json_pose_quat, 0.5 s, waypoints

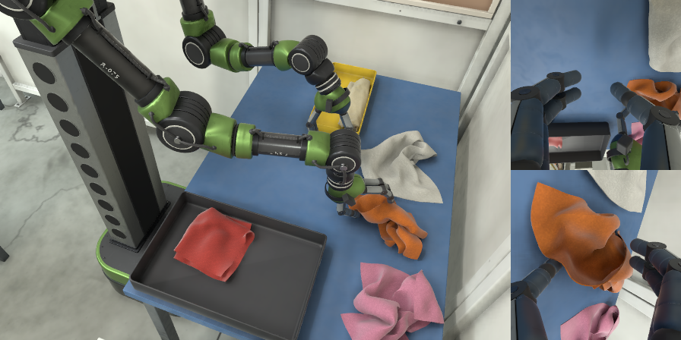R 726 -37 52, 61 33 -72, 63 34 70, 78, tips 0 -47 145, 12 48 147, -12 49 147. L 571 91 117, 8 -17 -98, 100 0 8, 34, tips 0 26 146, 12 -25 146, -12 -25 146. Base. Camera 682 -713 892, -24 61 -75, 93 37 0
{"right": {"position": [0.726, -0.037, 0.052], "rotation": [0.194, 0.473, 0.796, 0.323], "gripper": 0.078, "thumb": [0.000, -0.047, 0.145], "index": [0.012, 0.048, 0.147], "middle": [-0.012, 0.049, 0.147]}, "left": {"position": [0.571, 0.091, 0.117], "rotation": [0.089, 0.708, 0.700, -0.031], "gripper": 0.034, "thumb": [0.000, 0.026, 0.146], "index": [0.012, -0.025, 0.146], "middle": [-0.012, -0.025, 0.146]}, "base": [0.000, 0.000, 0.000]}

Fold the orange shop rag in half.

{"right": {"position": [0.723, -0.039, 0.045], "rotation": [0.183, 0.478, 0.803, 0.305], "gripper": 0.060, "thumb": [0.000, -0.037, 0.145], "index": [0.012, 0.039, 0.147], "middle": [-0.012, 0.039, 0.147]}, "left": {"rotation": [0.087, 0.707, 0.701, -0.035], "gripper": 0.035, "thumb": [0.000, 0.028, 0.146], "index": [0.012, -0.026, 0.146], "middle": [-0.012, -0.026, 0.146]}, "base": [-0.001, 0.000, 0.000]}
